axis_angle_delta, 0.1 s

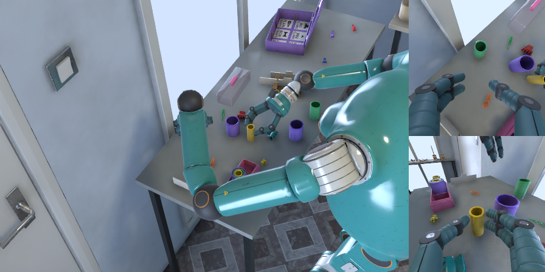R 461 -4 49, 22 90 -37, 97 -24 2, 26, tips 0 -21 145, 12 23 147, -12 21 146. L 569 169 127, 33 -26 -91, -62 -79 1, 41, tips 0 30 145, 12 -28 146, -12 -29 147. Base. Camera -320 935 1396, 49 -45 -75, -74 -67 -9

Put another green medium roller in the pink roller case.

right position: 0.0 0.1 1.6; rotation: -0.93 0.34 -0.14 3.6; gripper: 3.1; thumb: 0.0 -0.3 0.0; index: 0.0 0.1 0.0; middle: 0.0 0.2 0.0
left position: 0.0 0.0 0.1; gripper: 4.0; thumb: 0.0 0.0 0.0; index: 0.0 0.0 0.0; middle: 0.0 0.0 0.0
base: 0.0 0.0 0.0
